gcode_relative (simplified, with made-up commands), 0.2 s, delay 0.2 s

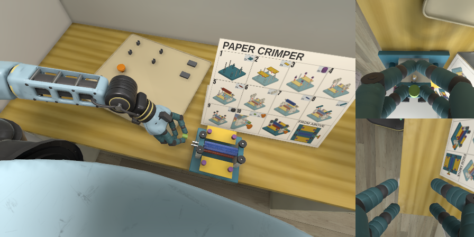R 323 -342 305, 0 0 -100, 97 24 0, 40, tips 19 -28 131, 19 28 131, -19 28 131, -19 -28 132. L 298 84 92, 5 -61 -79, 100 9 0, 0, tips 19 8 131, 19 -5 131, -19 -14 131, -19 13 131. Base. Head 19 63. Camera 112 20 598, 43 15 -89, 33 -94 0

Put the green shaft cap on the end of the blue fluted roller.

T1 G91 G1 X0.0 Y0.0 Z0.0 A0.0 B0.0 C0.0 S39.6
